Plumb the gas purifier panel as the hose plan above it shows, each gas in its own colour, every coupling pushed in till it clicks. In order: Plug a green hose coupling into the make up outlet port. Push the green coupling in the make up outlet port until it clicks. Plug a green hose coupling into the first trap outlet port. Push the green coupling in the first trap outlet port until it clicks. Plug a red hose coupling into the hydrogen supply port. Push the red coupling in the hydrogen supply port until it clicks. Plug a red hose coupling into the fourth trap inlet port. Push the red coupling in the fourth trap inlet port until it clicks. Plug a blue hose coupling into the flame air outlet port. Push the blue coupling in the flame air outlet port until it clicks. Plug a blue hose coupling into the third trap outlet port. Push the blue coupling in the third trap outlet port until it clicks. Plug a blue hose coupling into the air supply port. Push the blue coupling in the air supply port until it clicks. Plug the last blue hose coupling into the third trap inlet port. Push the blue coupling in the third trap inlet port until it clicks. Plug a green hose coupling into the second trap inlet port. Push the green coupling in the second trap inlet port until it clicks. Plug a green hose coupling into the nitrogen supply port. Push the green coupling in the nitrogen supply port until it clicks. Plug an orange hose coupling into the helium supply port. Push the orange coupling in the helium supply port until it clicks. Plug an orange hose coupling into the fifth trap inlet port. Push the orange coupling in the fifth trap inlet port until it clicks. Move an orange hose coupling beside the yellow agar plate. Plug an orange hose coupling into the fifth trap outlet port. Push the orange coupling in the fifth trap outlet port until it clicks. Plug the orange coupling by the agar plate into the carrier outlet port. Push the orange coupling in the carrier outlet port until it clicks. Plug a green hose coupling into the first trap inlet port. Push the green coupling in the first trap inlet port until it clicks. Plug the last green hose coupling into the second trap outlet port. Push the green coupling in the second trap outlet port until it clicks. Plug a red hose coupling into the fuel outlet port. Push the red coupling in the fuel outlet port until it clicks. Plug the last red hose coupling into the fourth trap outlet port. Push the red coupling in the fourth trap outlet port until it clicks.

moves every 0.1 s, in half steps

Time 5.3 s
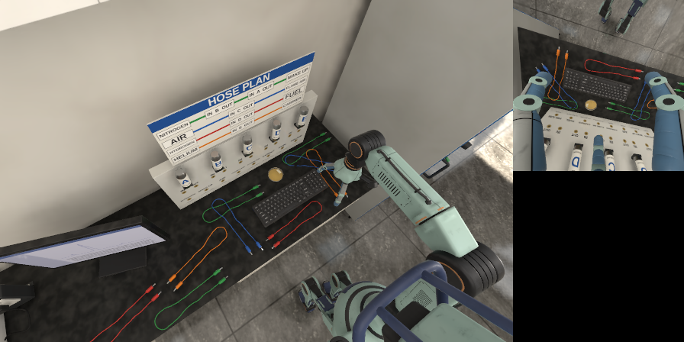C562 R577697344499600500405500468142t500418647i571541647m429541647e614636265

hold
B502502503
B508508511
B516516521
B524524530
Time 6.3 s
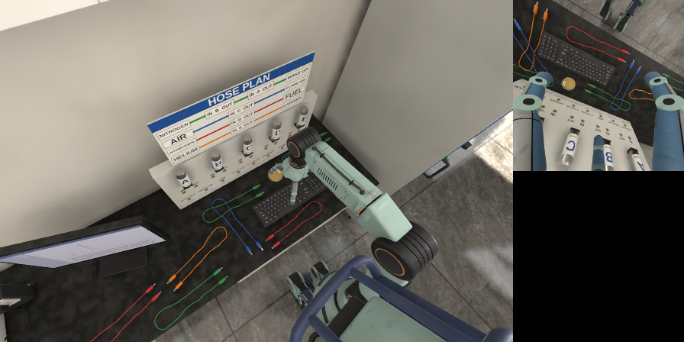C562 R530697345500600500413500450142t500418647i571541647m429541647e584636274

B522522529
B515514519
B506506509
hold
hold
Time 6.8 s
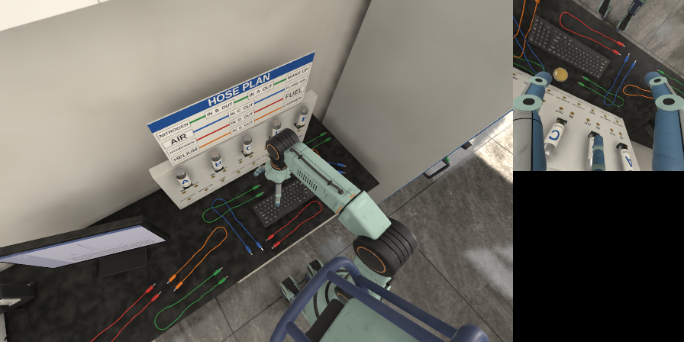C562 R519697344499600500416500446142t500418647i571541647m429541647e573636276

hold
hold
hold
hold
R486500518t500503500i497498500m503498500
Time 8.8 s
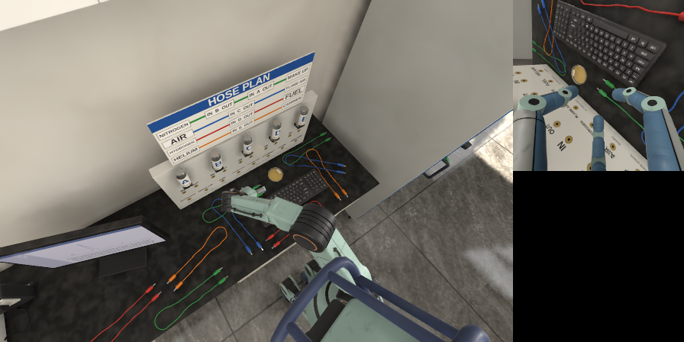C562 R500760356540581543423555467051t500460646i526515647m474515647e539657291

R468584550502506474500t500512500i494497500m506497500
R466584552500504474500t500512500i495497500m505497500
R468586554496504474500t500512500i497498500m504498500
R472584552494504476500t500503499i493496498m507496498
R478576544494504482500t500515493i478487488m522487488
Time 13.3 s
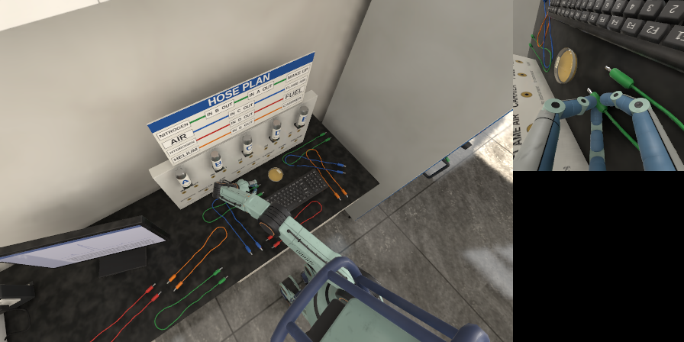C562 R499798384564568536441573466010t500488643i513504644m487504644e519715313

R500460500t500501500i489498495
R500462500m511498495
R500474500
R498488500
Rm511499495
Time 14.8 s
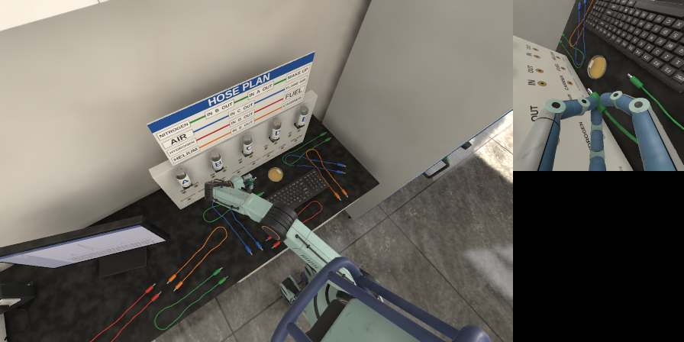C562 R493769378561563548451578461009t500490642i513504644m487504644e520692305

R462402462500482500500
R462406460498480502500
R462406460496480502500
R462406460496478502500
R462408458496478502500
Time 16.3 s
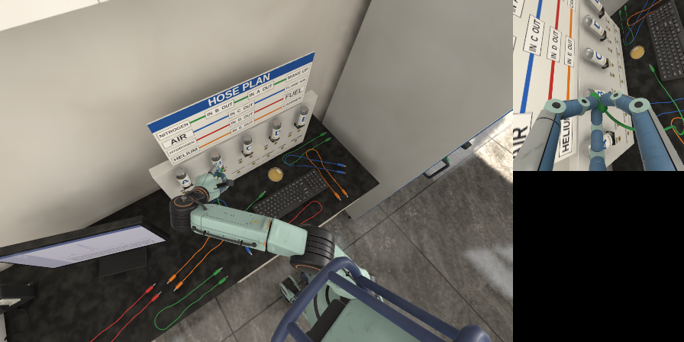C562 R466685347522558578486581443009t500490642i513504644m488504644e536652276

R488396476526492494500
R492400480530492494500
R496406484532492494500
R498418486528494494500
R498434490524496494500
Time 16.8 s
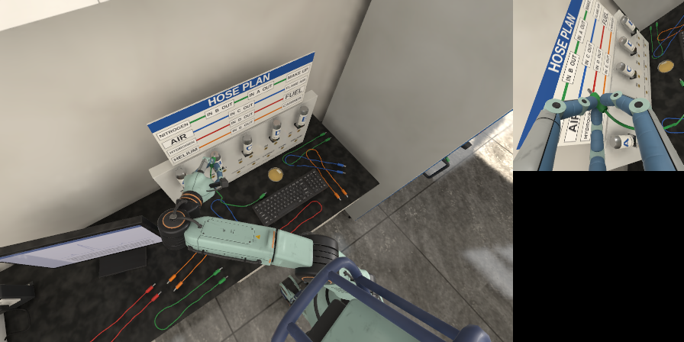C562 R465659342519536592494593465009t500490642i513504644m488504644e537650270

R498448494520496496500
R498456496516498498500
R500464498514498498500m513498494
R500470498512498496500
R500472498510498498500
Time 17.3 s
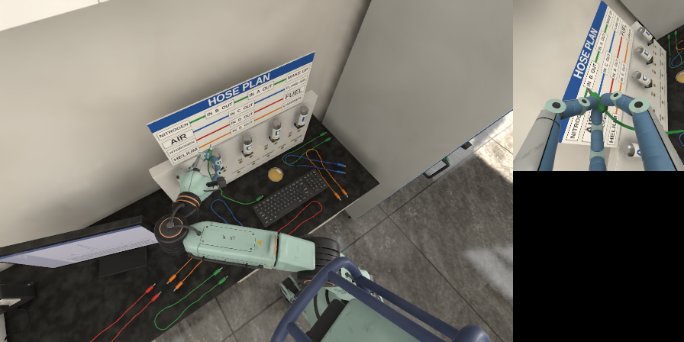C562 R465648342518523596497597478009t500490642i513504644m488504644e538649269

R500474498508500498500i486498493
R502476498508500498500
R500476498510498498500
R500474498510498498500
R500474498508500498500m514498493
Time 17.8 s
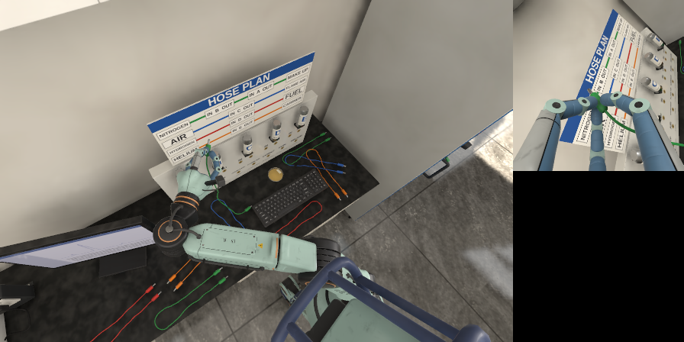C562 R465641341517515597499599485009t500490642i513504644m487504644e538649268

R500476500508500498500
R500476500510500500500
R502474500510500500500i486498493
R502474498508500498500
R500476498508500498500
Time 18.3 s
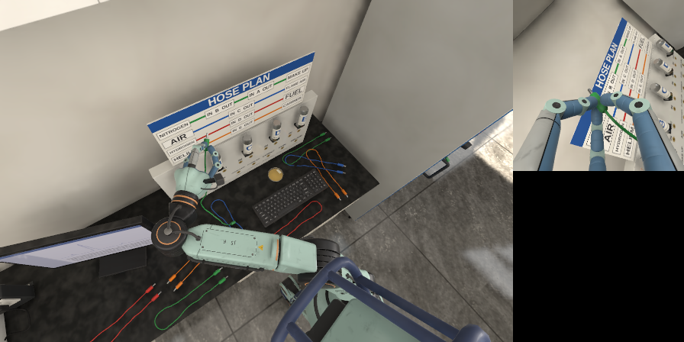C562 R465634341517507598500600493009t500490642i513504644m488504644e538649268

R500474500510500500500
R500470500510500500500m514499493
R500464500512502500500
R500456498516504502500
R498448498518504502500m514498493
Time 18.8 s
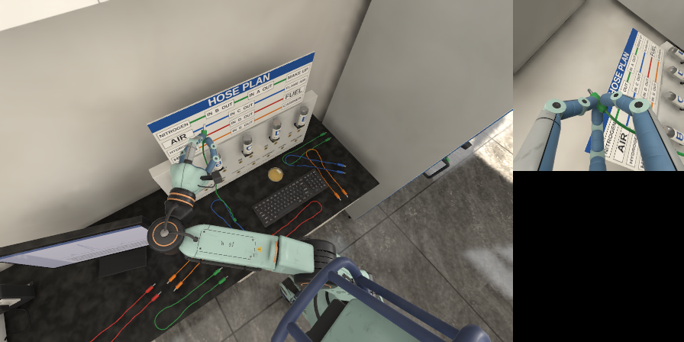C562 R465624341519497598500600503008t500490642i513504644m488505644e536650268

R498452500518504504500
R500462500514502504500i486499493
R500480500508502502500
hold
R500500500502500500500
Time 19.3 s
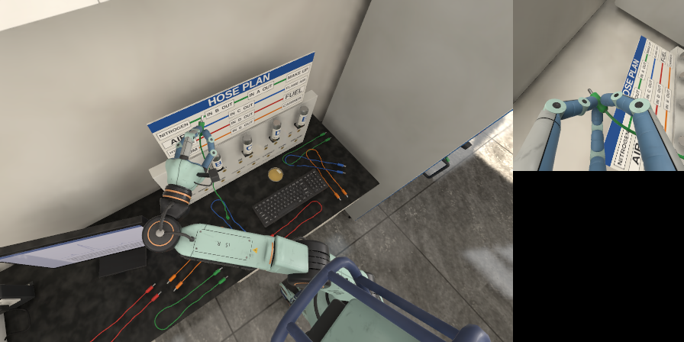C562 R465616340521488597497599513009t500490642i513505644m488505644e533653268

hold
hold
hold
hold
hold
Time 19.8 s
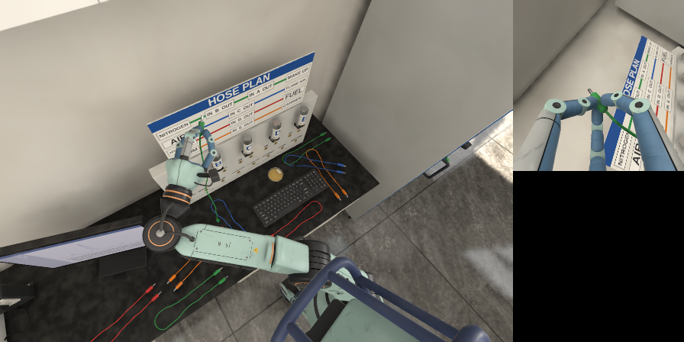C562 R465616340521487597497599514009t500490642i513505644m488505644e533652268

hold
hold
Ri485498493
hold
hold
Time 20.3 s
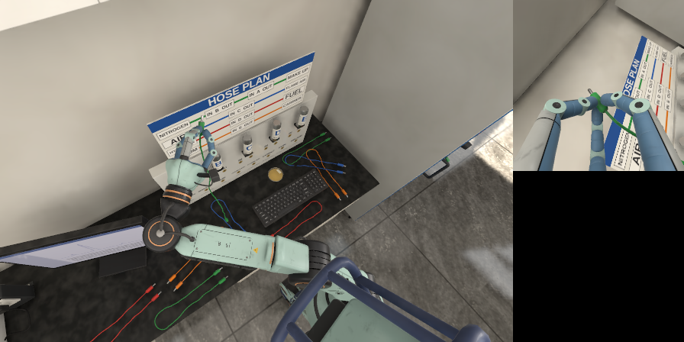C562 R465616340521487597497599514009t500490642i513505644m488505644e533652268

hold
Rm515499493
Rt500500501
hold
hold
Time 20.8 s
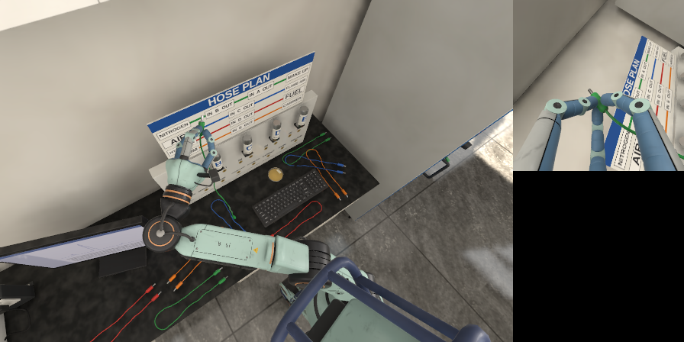C562 R465616340521487597497599514009t500490643i513505644m488505644e533652268

hold
hold
hold
Rt500500499
hold
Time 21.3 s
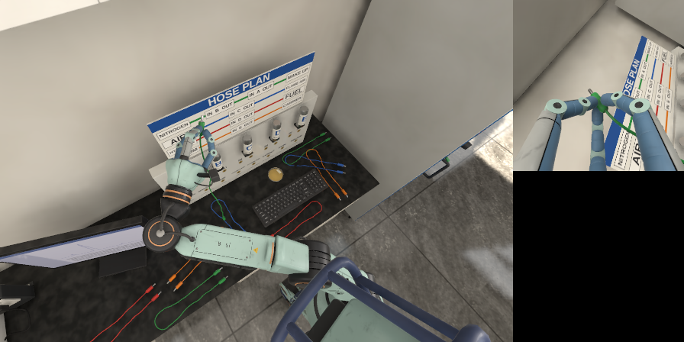C562 R465616340521487597497599514009t500490643i513505644m488505644e533652268

hold
Rm514498493
hold
hold
hold
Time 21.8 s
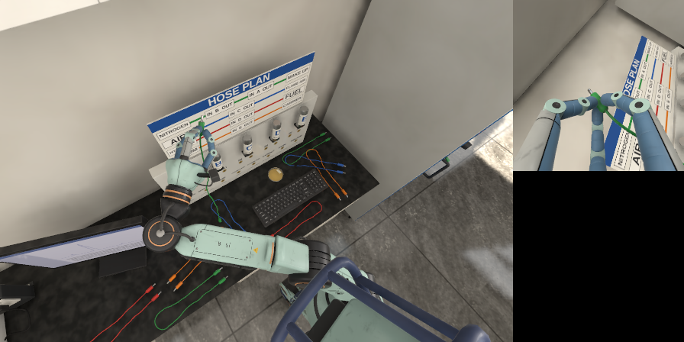C562 R465616340521487597497599514009t500490642i513505644m488505644e533652268

hold
hold
hold
hold
hold
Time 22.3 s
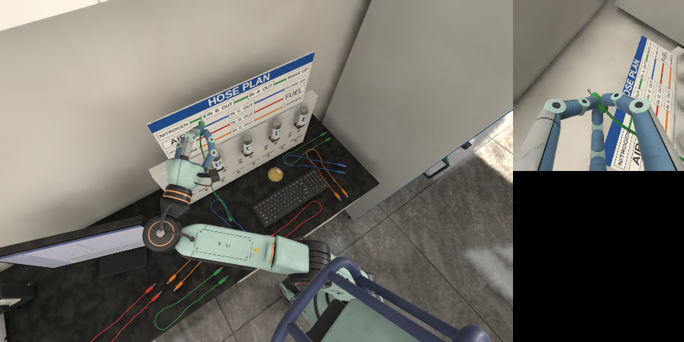C562 R465616340521487597497599514009t500490642i513505644m488505644e533652268

Rt500499500
Ri484498492
hold
R496500498498498500500t500503499i488496494m511496494
R486500494496492498500
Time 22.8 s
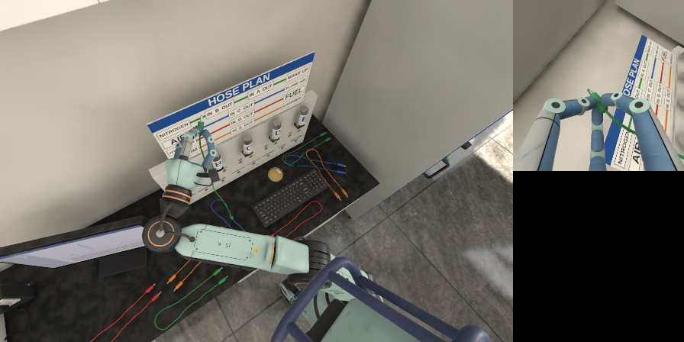C562 R464616340520488597498599513009t500490642i513505644m488504644e533652268

R474502490496488498500
R464502486494482498500
R458502484492478496500
R456502482492478496500m512497494
R452502480494476496500
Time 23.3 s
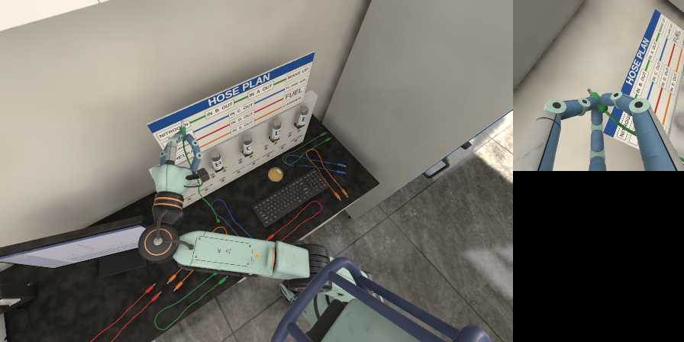C562 R453617336502494600499600506008t500490642i513504644m488504644e532652265

R448504480496476498500
R448504480496476500500
R442504478498476500500
R440504476500476502500
R438506476500476504500
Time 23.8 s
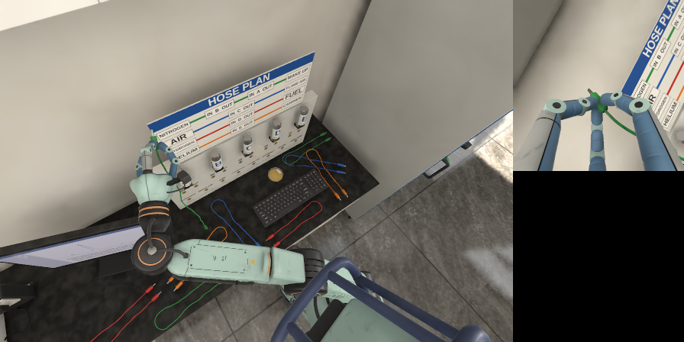C562 R437618330480496598497600504008t500490642i513504644m488504644e530654263

R438508478502478508500
R438508480502482512500
R438516482500486512500m512498494
R444530490500490508500
R464548504500494500500i487498493
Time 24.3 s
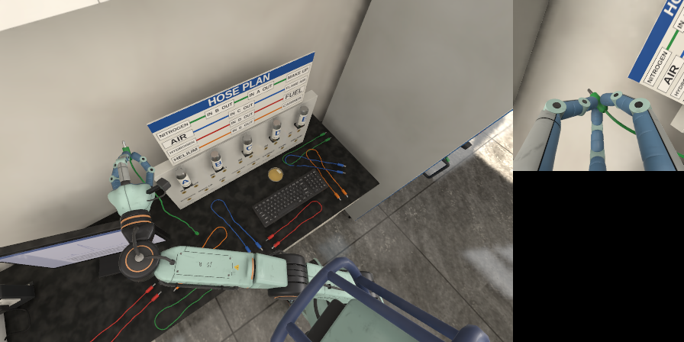C562 R420624326468493594489599503008t500490642i513504644m488504644e520663261

R494566524498500490500
R526574542494506484500
R544576550492512486500i487498494
R552578546490516490500
R554582540490516492500m513498494
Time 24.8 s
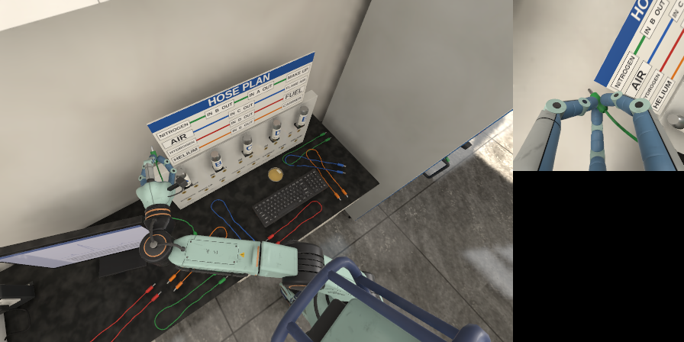C562 R430645337476502597500600498008t500490642i513505644m488504644e529655267

R554584534490514494500
R552588528490512496500
R548592522490512498500
R544596514490508498500
R540598508490506498500
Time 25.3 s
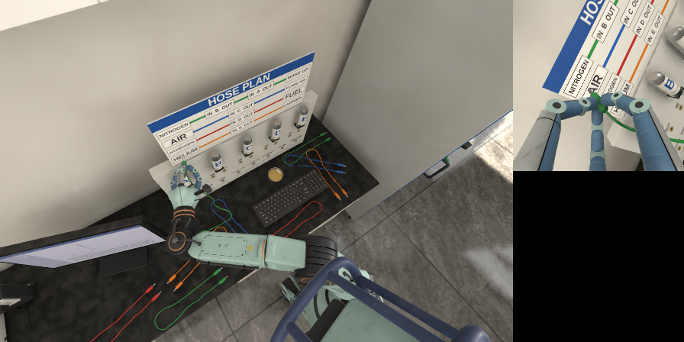C562 R443670343485510598502600490008t500490642i513505644m488505644e537650270

R536598506490504498500
R530602502488502496500
R528604498488500496500
R524604496486498496500m513498494
R522604498482494496500
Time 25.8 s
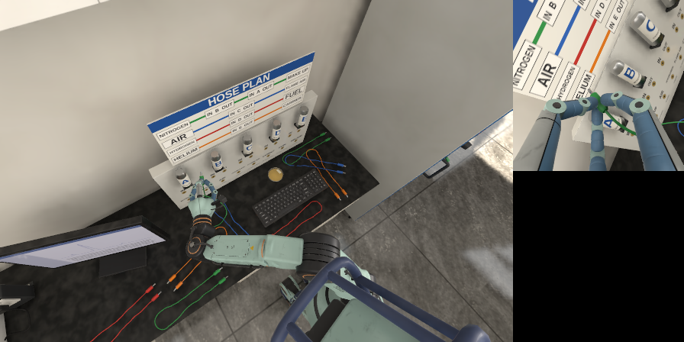C562 R450696343485519597504598481008t500490642i513505644m488505644e538649271

R518604498480490496500
R514606498480486494500
R510606498478484494500i486498494
R508604500478484494500
R504604504480482494500
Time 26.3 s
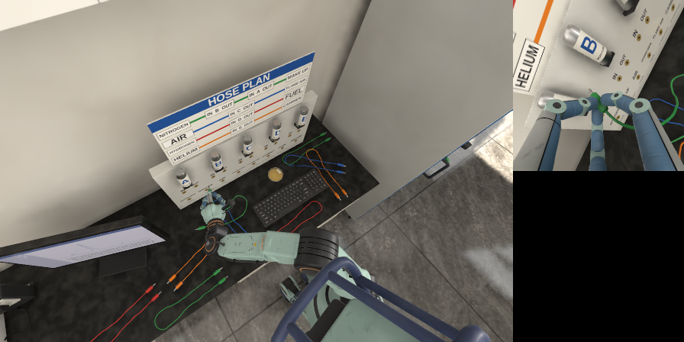C562 R454729343473539588513592464008t500491642i513505644m488505644e538650274

R500606508482482494500t500501500
R496606512484484494500i486498493
R492606516484484494500
R488602520486486494500t500501499
R484600526486488494500m514499493
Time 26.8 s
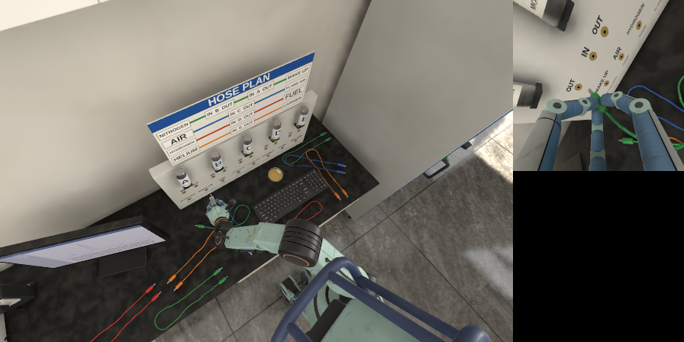C562 R451758347464552577524585454008t500491642i513505644m488505644e530659282

R478598532484488494500
R474596540484488494500
R472586544486488494500
R474572544488490494500
R478552536490492498500
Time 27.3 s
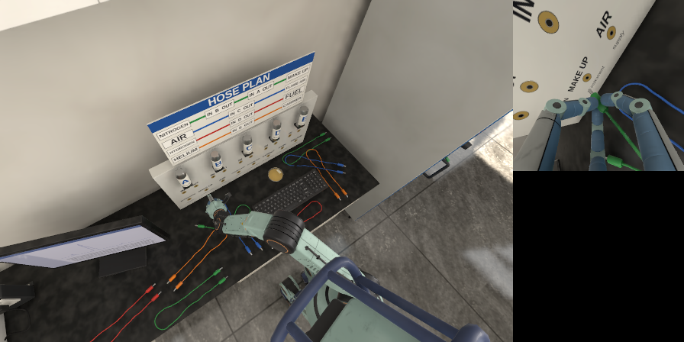C562 R445780356461563567533578446008t500491642i513505644m488505644e522675293

R484532524494494500500
R490516514498496500500
R494508508
Rt500500501i485499493
hold
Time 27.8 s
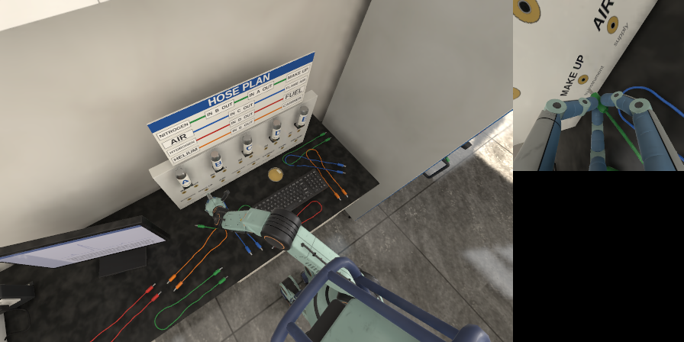C562 R442785360459565564535576445008t500491642i513505644m488505644e520680296

R500500500
Rt500500499
hold
hold
hold
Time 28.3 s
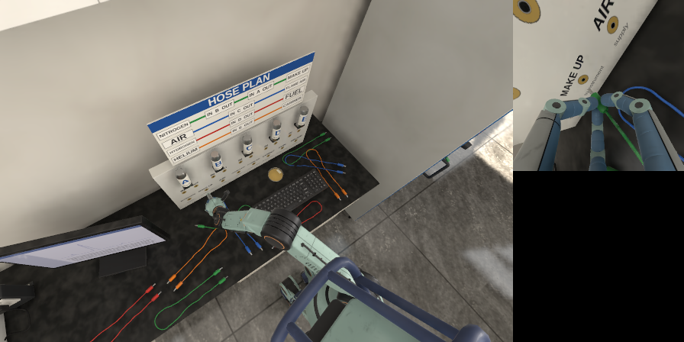C562 R442785360459565564535576445008t500491641i513505644m488505644e520680296

R496498514502500502500t500501500i488495494m511495494
R492496528504500504500t500503499i486494492m514494492
R492496524504500502500t500504498i485493491m515494491
R494498514i485495492
R496500508m515496492
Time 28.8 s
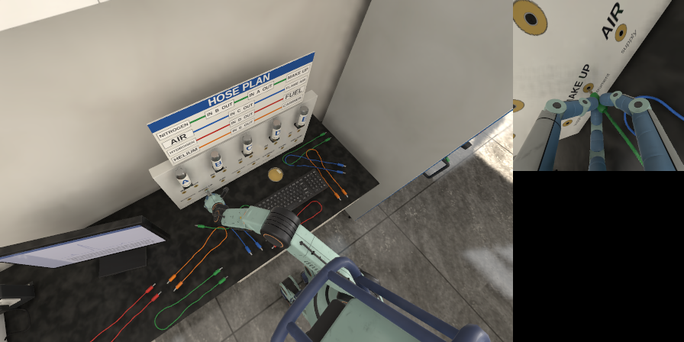C562 R440785365458563565534578447007t500491642i513503644m488504643e520682298

R496500506i484496491
R496500504
R498500504
hold
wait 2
R498500502
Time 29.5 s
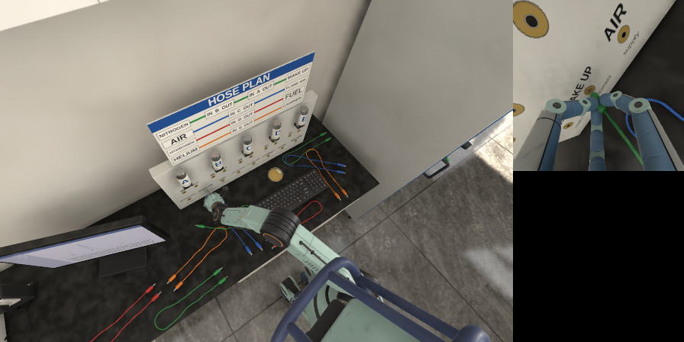C562 R440785366458563565534578447007t500491641i513504644m488504643e520683298

R496500504t500504498i484497492
R496500506
R494502510m516496492
R492502512
R492502514i485495492
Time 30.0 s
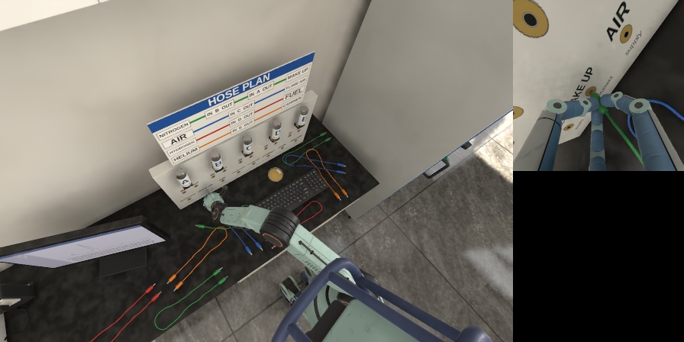C562 R439785367458563565534578447007t500492641i512505644m487504644e519684299

Rt500502499
Ri484494491
hold
Ri484495491
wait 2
R500500502t500501500i492497496m509498496
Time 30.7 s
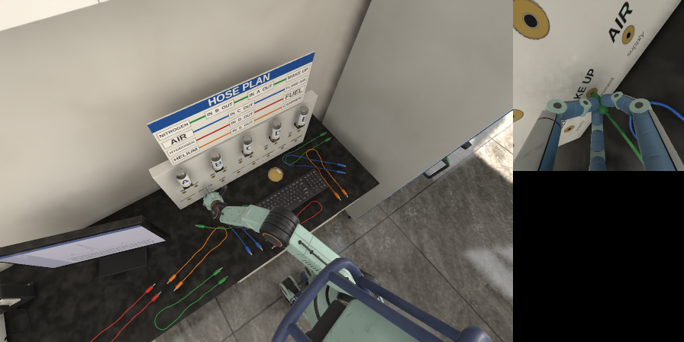C562 R439785368458563565534578447007t500492641i512505644m487505644e519684299

R502500498t500499500i499500500m501500500
R502500496t500499500i501501500m499501500
R504500492
R512498480
R520496468498500498500
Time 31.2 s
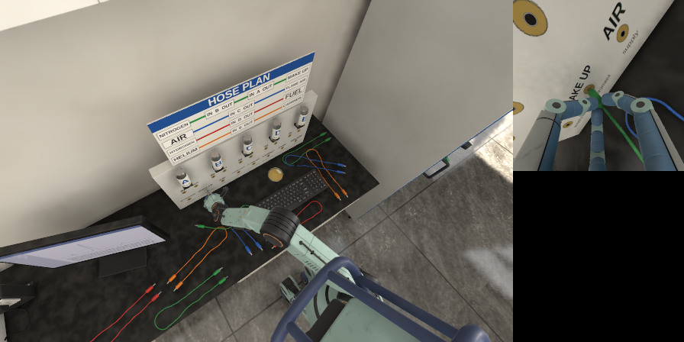C562 R440785366458563565534578447010t500491641i514506644m486505644e520683298

R514496476t500499500i500501500
Rt500494503i502502501m498502501
Rt500492504i503503502m497503502
Rt500495505i499501502m501502502
Rm502501502
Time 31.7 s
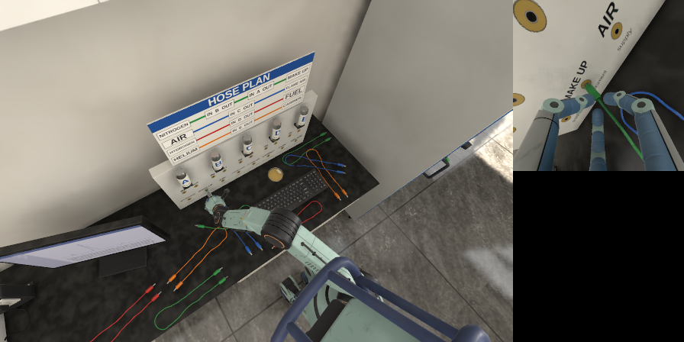C562 R442785363459564565535577446017t500484646i515508646m485508646e520680297

Rt500501502i497499501
Rt500504500i496498500m504498500
Rt500505500i496498500m504497500
Rt500505500i496498500m504497500
Rt500505500i496498500m504498500
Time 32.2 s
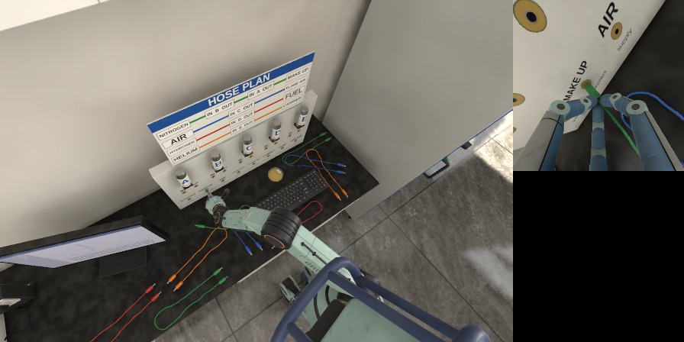C562 R442785363459564565535577446006t500490647i510506647m490505647e520680297

Rt500505500i496498500m505498500
Rt500505500i496497500m505498500
Rt500505500i495497500m505497500
Rt500505499i494497499m506496499
Rt500506500i493496499m507496499
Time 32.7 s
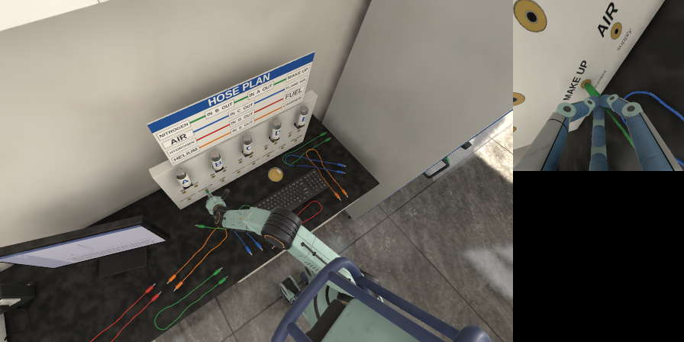C562 R442784362459564565535577446000t500494648i508505649m493505649e520680297

R498500504t500506499i492495498m507495498
R494498510t500505497i493495496m507495496
R490494516t500512494i485490491m515490491
R486494522t500516491i480486486m521486486
R486494524t500513493i483488489m518488488
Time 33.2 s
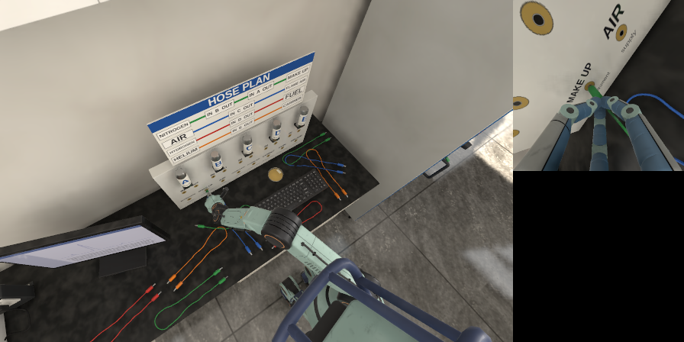C562 R441783364459565564535576446000t500498647i505508649m494507649e520681297

R486494526t500508496i488489493m513490492
R484494528
R484496528
R484498526
hold
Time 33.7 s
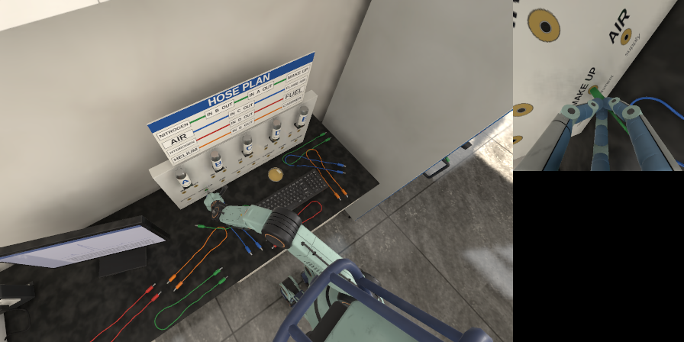C562 R440782366459565564536576445001t500500646i506511650m494510650e520681298

hold
hold
hold
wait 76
R496500506t500504497i488489492m513488492
R502500492t500495500i496493495m505493495
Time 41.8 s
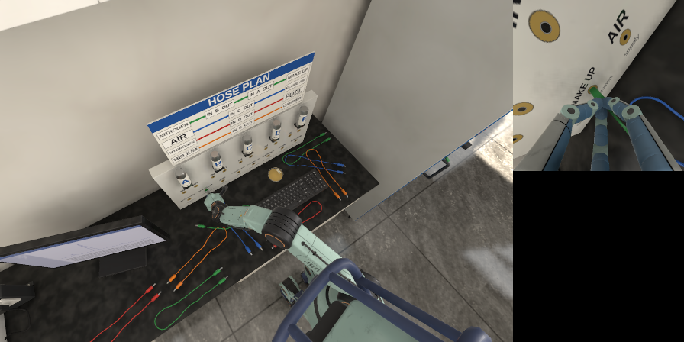C562 R440782365459565564535576446000t500499647i506510650m494509650e521681298

R506494484t500484500i507500496m493500496
R512484480t500481500i512503497m487503497
R518474474t500484500i513503499m487505499
R518466470
R520458468
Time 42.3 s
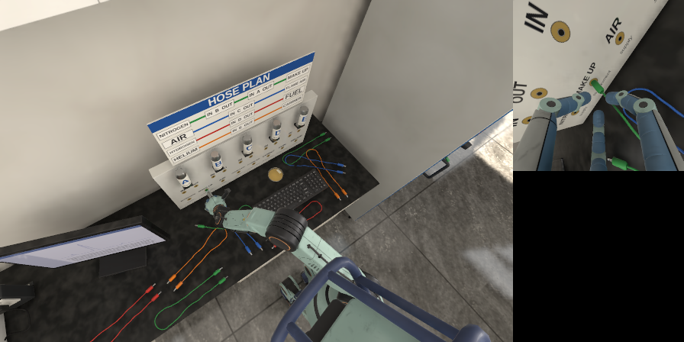C562 R444777360458564565535577446026t500479647i518511646m482511646e523674294

R522450464i501500500m499500500
R526440460
R528430458
R528420454
R528420456
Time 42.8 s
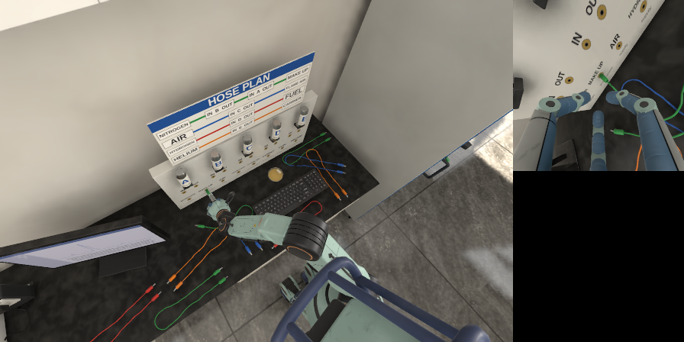C562 R451757347458563565534577447028t500478647i519511647m481511647e534658286

R518450472
R506482490
hold
hold
hold
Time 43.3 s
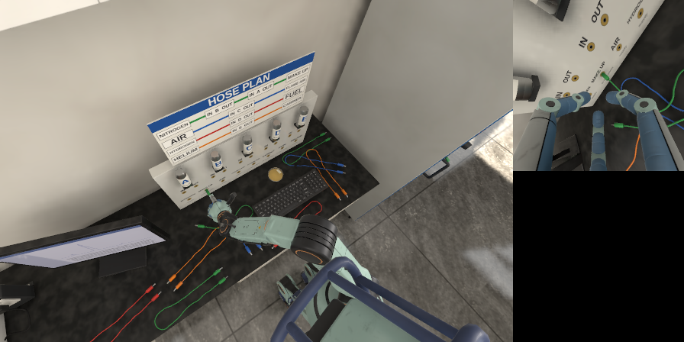C562 R453753345459564565535577446028t500478647i519511647m481511647e538653283

B500503500
B500509500
B499517500
B499523500
B500528500
